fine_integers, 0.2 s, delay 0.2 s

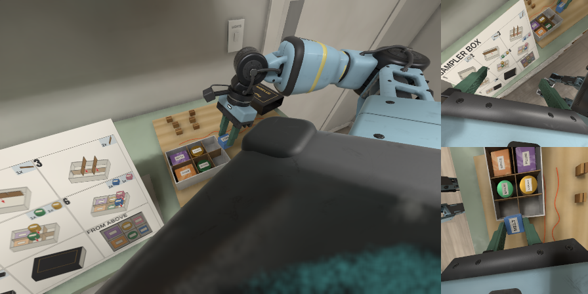R 350 -342 1009, 8 26 -96, 95 -31 0, 36. L 328 146 1232, 41 -45 -80, -90 -33 -28, 110. Base. Head -49 49. Camera 130 -59 1374, 43 -50 -76, -76 -65 0
34957,-34179,100861,-23888,-17425,-3342,3611,32812,14624,123231,22775,-17537,9532,11000,0,0,0,-8611,8559

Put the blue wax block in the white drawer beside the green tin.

34414,-30365,99086,-24642,-16365,-3535,3245,32797,14601,123250,22771,-17539,9539,11000,-7,-9,0,-8609,8559
